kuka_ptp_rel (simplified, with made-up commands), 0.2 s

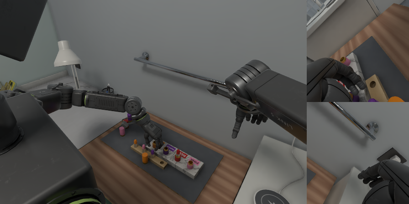R joints 120 49 -110 112 -104 69 -113, 541 -174 1133, 0 0 -100, 100 0 0, 81, tips 13 -10 103, 18 89 104, 3 90 105, -11 90 102, -24 88 86. L joints 56 50 -74 99 88 -50 -36, 484 135 873, 0 0 -100, -26 97 0, 24, tips 12 -21 105, 20 -58 105, 5 -58 105, -8 -34 56, -18 -33 50. Torso joints 757. Base. Camera 79 -296 1478, 58 61 -54, 72 -70 -1

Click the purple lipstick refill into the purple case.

L: PTP_REL {A1 -0.02, A2 0.03, A3 -0.01, A4 0.00, A5 -0.11, A6 0.02, A7 0.09}
